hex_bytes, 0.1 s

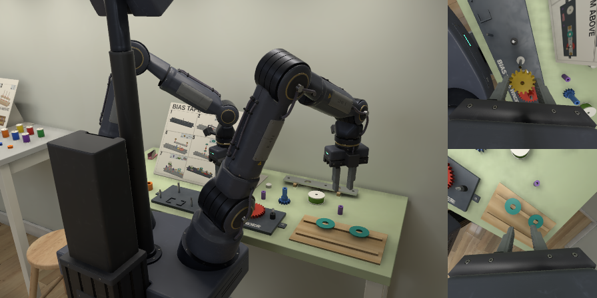R 328 510 983, 0 100 0, 98 0 19, 33. L -2 549 1118, -1 100 0, 78 0 63, 51. Base. Camera 663, -1 37 93, 100 2 0

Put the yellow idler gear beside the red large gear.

800800800800800800B3D7D481586A8008008009B3800800800
